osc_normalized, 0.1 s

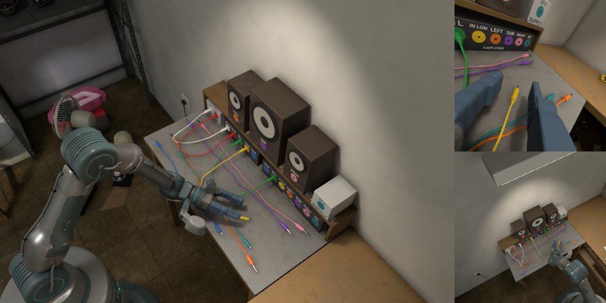R 637 65 56, 77 -52 -37, -51 -85 14, 47. Base. Camera 456 -517 1167, 16 60 -78, 95 -30 -3

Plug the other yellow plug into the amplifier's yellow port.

[0.034, -0.003, -0.036, 0.000, 0.000, -0.007, 0.58, 0.000, 0.000, 0.000]
